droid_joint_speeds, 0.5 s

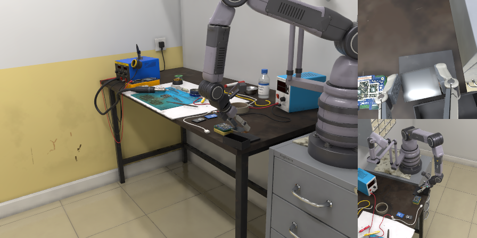R joints 38 62 110 -40 47 -7, 185 -262 801, -66 -9 -75, -13 99 -1, 45. Camera 897 554 1208, -47 -82 -33, -85 52 -5

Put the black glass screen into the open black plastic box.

[-0.11, 0.02, -0.06, 0.11, 0.04, -0.04, 0.62]
